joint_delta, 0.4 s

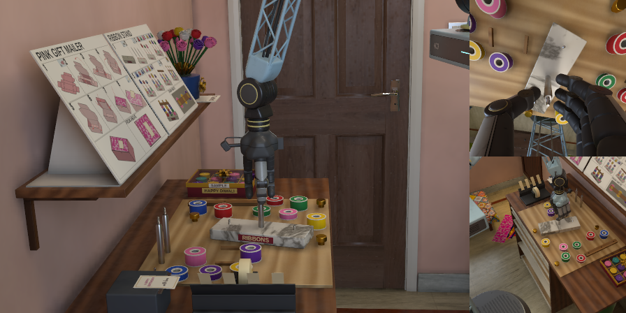R joints -15 63 -16 105 46 19 54, 674 24 140, 0 0 -100, -2 -100 0, 27, tips 0 -26 176, 30 23 178, 0 24 178, -30 24 178. Torso joints 860. Camera 799 1703 680, -3 -97 -25, -100 5 -4

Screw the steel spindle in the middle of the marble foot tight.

R573486585505285458162501t500499500i500500500m500500500r500500500
